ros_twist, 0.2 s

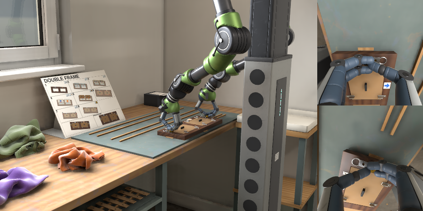R 253 -167 35, -1 0 -100, -90 -43 0, 0, tips 0 -8 126, 12 2 127, -12 16 132. L 255 175 37, 0 1 -100, 100 -9 0, 0, tips 0 4 127, 12 -1 128, -12 -1 127. Base. Camera -673 1575 508, 57 -80 -21, -82 -58 0

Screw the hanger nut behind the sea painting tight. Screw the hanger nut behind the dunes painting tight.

right_twist: {linear: {x: -0.007, y: 0.001, z: -0.004}, angular: {x: -0.01, y: -0.05, z: -0.02}}
right_gripper: {position: 0.000}
right_thumb: {thumb_x: 0.000, thumb_y: 0.000, thumb_z: 0.000}
right_index: {index_x: 0.000, index_y: 0.000, index_z: 0.000}
right_middle: {middle_x: 0.000, middle_y: 0.000, middle_z: 0.000}
left_twist: {linear: {x: 0.000, y: 0.000, z: 0.000}, angular: {x: 0.00, y: 0.00, z: 0.00}}
left_gripper: {position: 0.001}
left_thumb: {thumb_x: 0.000, thumb_y: 0.035, thumb_z: 0.026}
left_index: {index_x: 0.000, index_y: -0.027, index_z: 0.013}
left_middle: {middle_x: 0.000, middle_y: -0.027, middle_z: 0.017}
cmd_vel: {linear: {x: 0.000, y: 0.000}, angular: {z: 0.00}}
